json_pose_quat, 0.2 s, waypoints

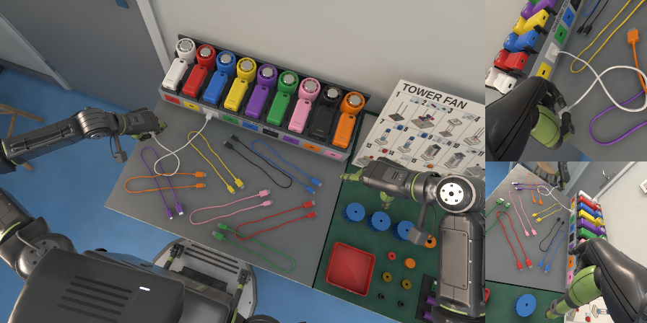R 428 -347 221, 0 1 -100, 29 96 1, 72, tips 15 -12 123, 15 106 124, 6 44 75, -10 40 66, -21 39 60. L 437 263 36, 5 7 -100, -76 65 0, 1, tips 18 -38 105, 18 -62 107, 6 -45 62, -10 -42 56, -22 -41 51. Base. Camera 167 -133 951, 30 10 -95, 35 -94 1
{"right": {"position": [0.428, -0.347, 0.221], "rotation": [0.001, 0.144, 0.990, 0.003], "gripper": 0.072, "thumb": [0.015, -0.012, 0.123], "index": [0.015, 0.106, 0.124], "middle": [0.006, 0.044, 0.075], "ring": [-0.010, 0.040, 0.066], "little": [-0.021, 0.039, 0.060]}, "left": {"position": [0.437, 0.263, 0.036], "rotation": [0.039, -0.420, 0.906, 0.020], "gripper": 0.001, "thumb": [0.018, -0.038, 0.105], "index": [0.018, -0.062, 0.107], "middle": [0.006, -0.045, 0.062], "ring": [-0.010, -0.042, 0.056], "little": [-0.022, -0.041, 0.051]}, "base": [0.000, 0.000, 0.000]}

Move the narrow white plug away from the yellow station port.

{"right": {"position": [0.429, -0.347, 0.221], "index": [0.016, 0.106, 0.124]}, "left": {"position": [0.436, 0.267, 0.010], "rotation": [0.038, -0.421, 0.906, 0.021], "gripper": 0.000, "thumb": [0.019, -0.044, 0.102], "index": [0.019, -0.056, 0.104], "middle": [0.006, -0.045, 0.063], "ring": [-0.011, -0.042, 0.057], "little": [-0.021, -0.041, 0.051]}}
